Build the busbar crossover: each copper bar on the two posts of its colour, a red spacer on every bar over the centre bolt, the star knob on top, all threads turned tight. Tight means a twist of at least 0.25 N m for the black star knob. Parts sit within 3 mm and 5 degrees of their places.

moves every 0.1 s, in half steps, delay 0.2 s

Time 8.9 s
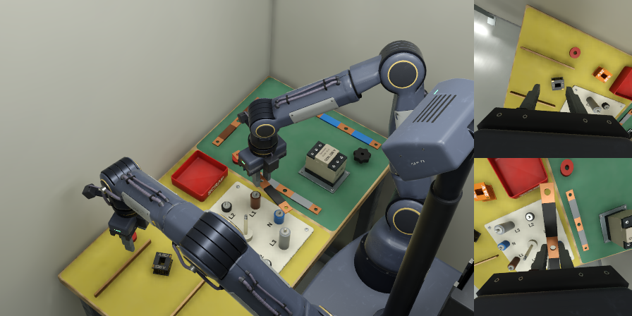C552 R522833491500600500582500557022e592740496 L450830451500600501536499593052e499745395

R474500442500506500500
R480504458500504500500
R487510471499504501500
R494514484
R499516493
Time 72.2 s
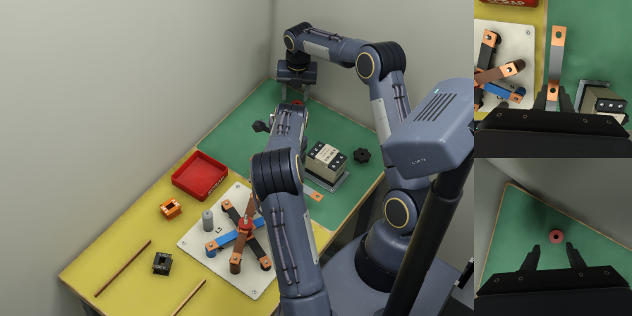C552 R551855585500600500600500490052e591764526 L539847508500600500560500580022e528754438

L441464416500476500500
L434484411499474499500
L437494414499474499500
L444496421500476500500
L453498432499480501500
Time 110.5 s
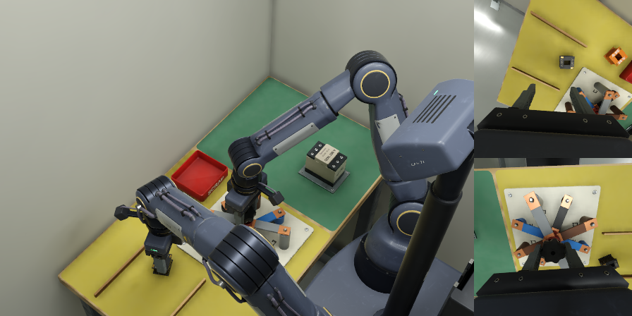C552 R514841473500600500435500424045e578743493 L469830439500600500526500597070e512737383

R503500500500626500500
R503500500500624500500
R504500499501624501500
R504500499501626501500
R506500500501624501500
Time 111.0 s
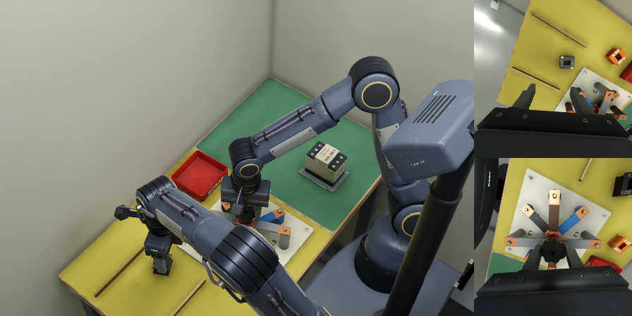C552 R513841473500600500403500526045e578740484 L469830439500600500526500597070e512737383

R506500500501624501500e497492459
R506500500501624499500
R506500500501624499500
R506500500501624499500
R504500499501624499500
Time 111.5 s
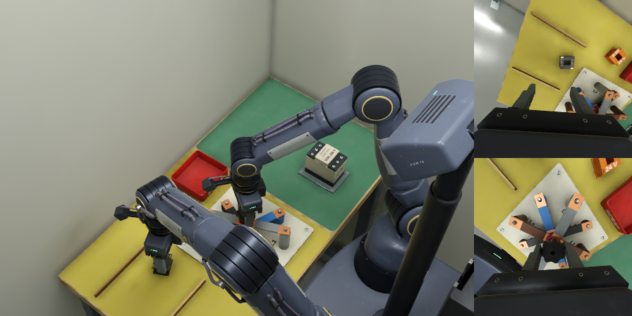C552 R513841473500600499482501598045e578737475 L469830439500600500526500597070e512737383

R506500497501624499500
R506500497501626499500e492500447
R506500497501624499500
R506500497501626499500
R506500497500624497500
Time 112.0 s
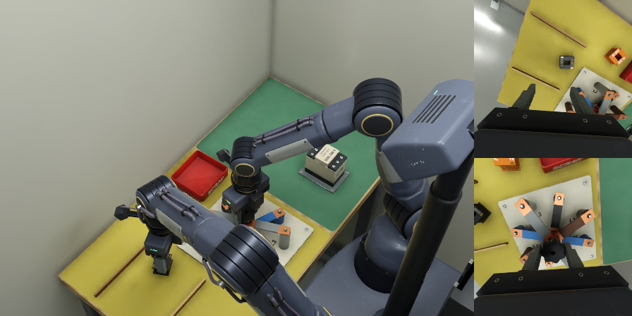C552 R513841473499600500580501559045e577736464 L469830439500600500526500597070e512737383

R504500499500624497500
R504500499500624497500
R504500499499626499500
R504500499499626499500e483518437
R503500497499626499500
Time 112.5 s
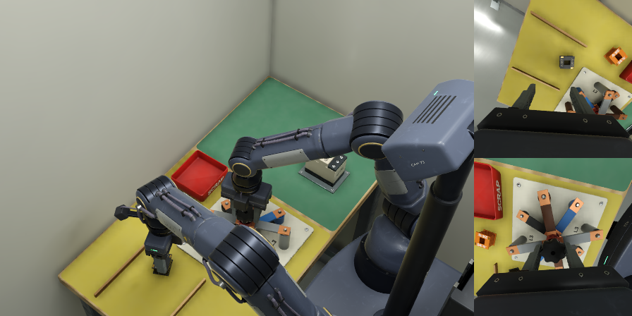C552 R513841473499600500588501453045e575738451 L469830439500600500526500597070e512737383

R504500499499624499500
R504500499499624499500
R503500500499616499500e475534441
R503500500499572499500
R503498500500528500500
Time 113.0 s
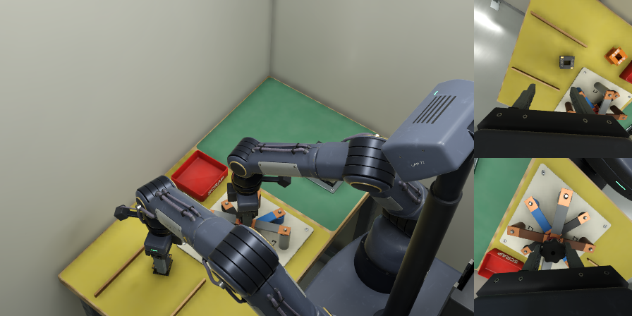C552 R514841473500600500495500400045e571744435 L469830439500600500526500597070e512737383

R503498500500506500500
hold
hold
R503498500500498500516
hold
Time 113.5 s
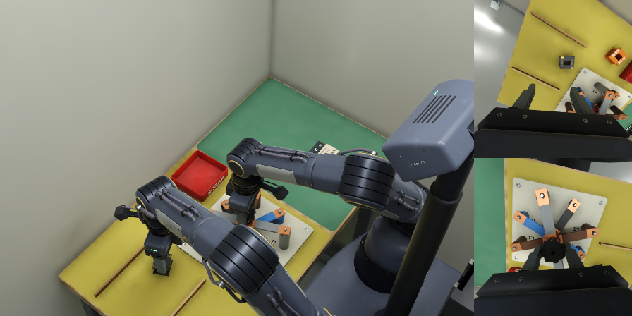C552 R514841473500600500462500407045e569747429 L469831439500600500526500597070e512737383

hold
hold
R503500500500492500500
R503500500500452500500
R503500500500406500500
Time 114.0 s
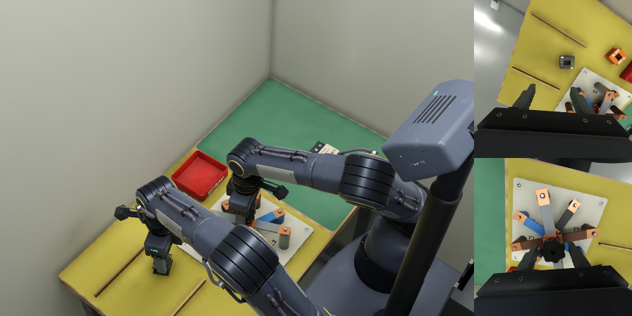C552 R514841473500600500464500407061e569747430 L469830439500600500526500597070e512737383

R503498500500382500500
R503498500500376500500
R503498500499376499500
R501498501499378499500
R500498500499378501500
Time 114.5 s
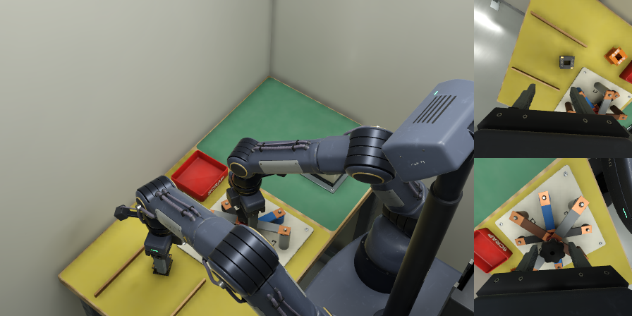C552 R514841473500600501540500408061e572741440 L469830439500600500526500597070e512737383

R501498499499378501500e511488550
R504498499500378500500
R503500500500378500500
R503500500500376500500
R503498500500380500500
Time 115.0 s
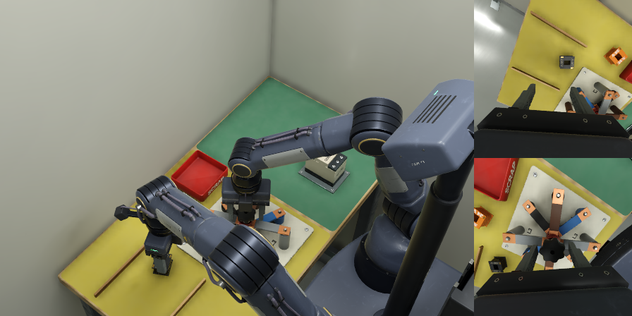C552 R514841472500600500600500506061e575737454 L469830439500600500526500597070e512737383

R503498500500378500500
R503498500499378499500
R501500499499378499500
R501500499500380500500e503504535
R503498500500376500500
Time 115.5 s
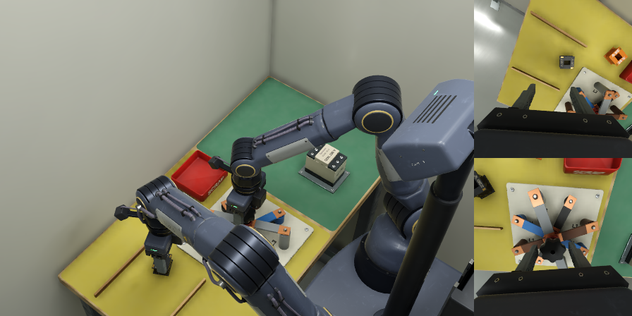C552 R514841473500600500549500587061e577736467 L469830439500600500526500597070e512737383

R503498500500378500500
R503498500500376500500
R503500500500378500500
R501500499500376500500
R501498499499378499500e500508530
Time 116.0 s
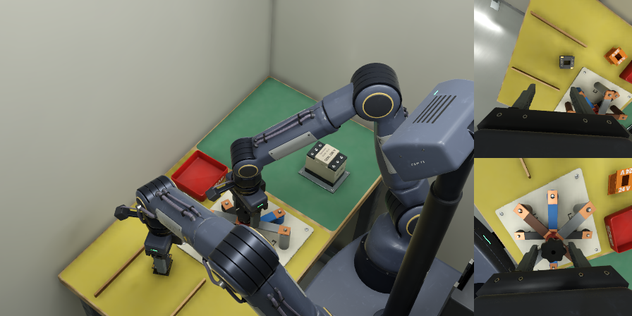C552 R514841473500600501435500576061e578738477 L469830439500600500526500597070e512737383

R503498500499378499500
R503498500499378501500
R503500500499376501500
R503500500500378500500
R501500499500376500500
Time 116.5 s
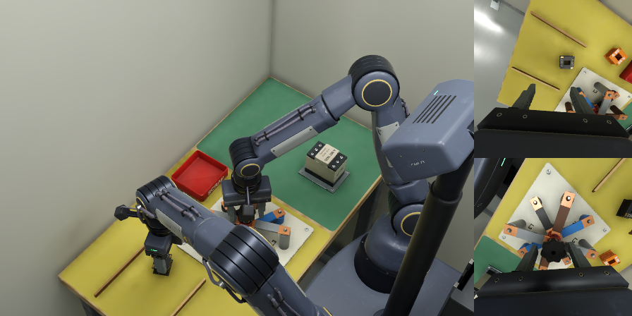C552 R514841473500600500401500487061e578740486 L469830439500600500526500597070e512737383

R501498499500386500460
R501498499500424500460
R501498499500472500460
hold
R503500500500500500460
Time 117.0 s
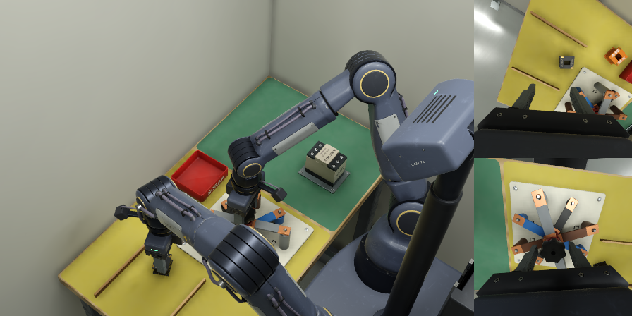C552 R514841473500600500457500410056e578744494 L469830439500600500526500597070e512737383

R503500500499500501490
R503500500499508501490
R503500500500550500490
R503500500500596500500e500486470
R503500500501620501500
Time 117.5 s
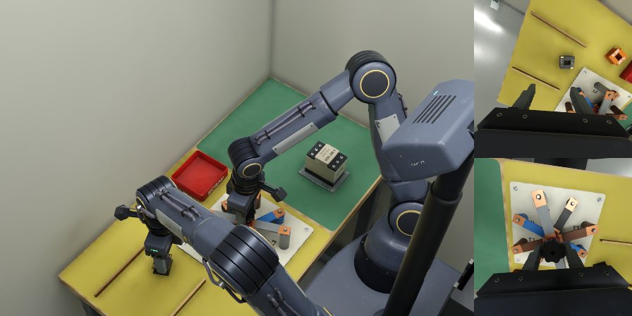C552 R514841473500600500456500410046e578744494 L469830439500600500526500597070e512737383

R503500500501624501500
R503500500500626500500
R503500500500624500500
R503500500501622501500
R506500500501622501500
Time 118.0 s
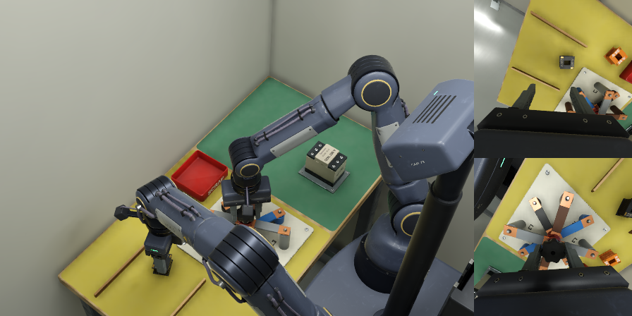C552 R513841473500600500401500488046e578740486 L469830439500600500526500597070e512737383

R506500500500626500500
R506500500501626499500e496490457
R506500500501622499500
R506500500501622499500
R506500500501624499500
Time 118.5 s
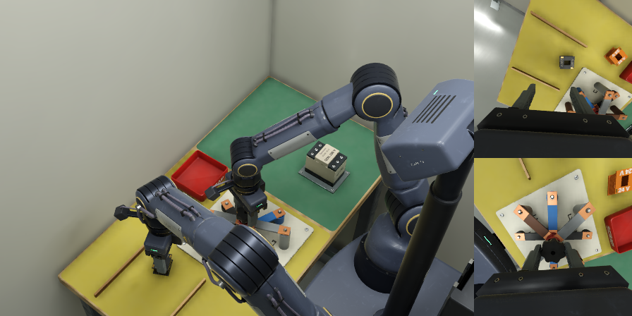C552 R513841473500600500454500589046e578738477 L469830439500600500526500597070e512737383

R506500500501622499500
R506500497501624499500
R506500497501624499500
R506500497501624499500e491502449
R506500497500622497500
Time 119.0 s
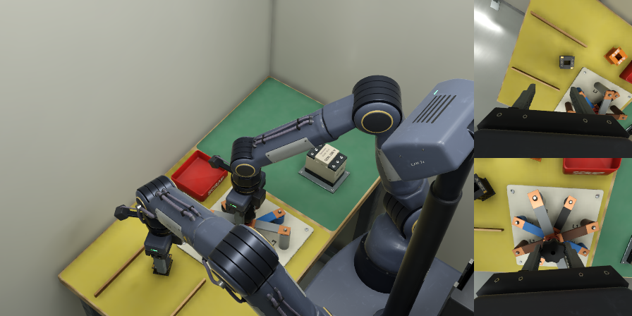C552 R513841473499600500560500580046e577736467 L469830439500600500526500597070e512737383

R506500497500622497500
R506500497499624499500
R506500497499626499500e485510440
R504500499499624499500
R503500497500626497500
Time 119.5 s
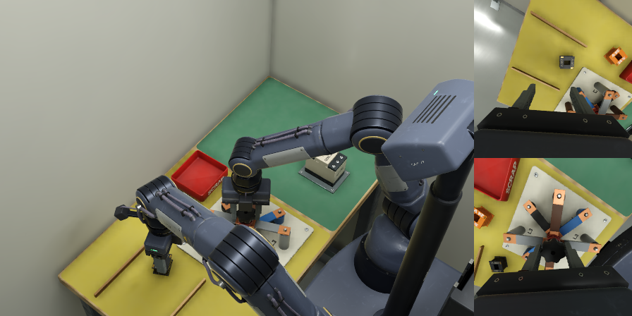C552 R513841473499600500599501483046e575737455 L469830439500600500526500597070e512737383

R503500497500622497500
R503500497500622500500
R504500499500622500500
R504500499500622500500
R503500500500618500500
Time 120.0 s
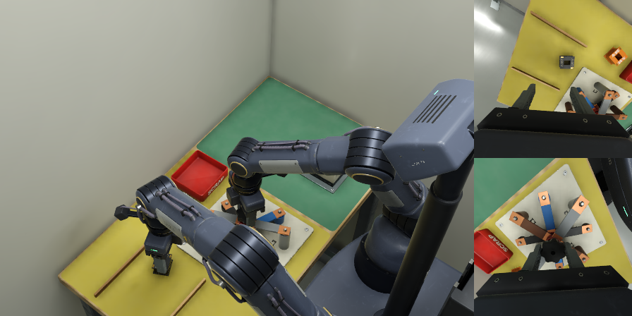C552 R514841473500600500528500404046e572741440 L469830439500600500526500597070e512737383

R501500499500580500490
R503500500500536500490
R503500500500508500490
R503500500500502500490
R503500500500500500490
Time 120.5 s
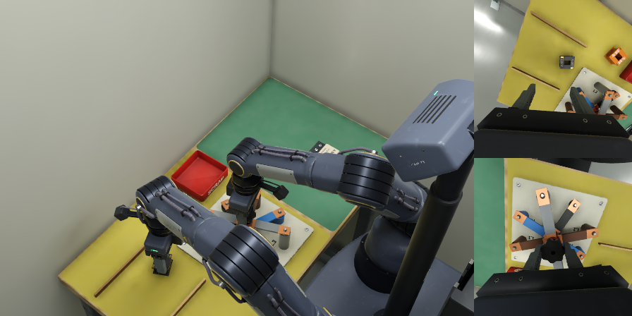C552 R514841473500600500463500407043e569746430 L469830439500600500526500597070e512737383

hold
hold
R503500500500500500516
hold
hold
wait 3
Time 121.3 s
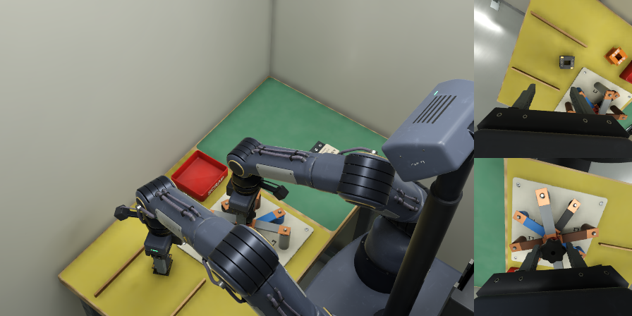C552 R514842473500600500463500407059e569747430 L469830439500600500526500597070e512737383

R503490500500498500511
R503474500500496500500
R504446499500488500500
R510418499500480500500
R526402498500472500500
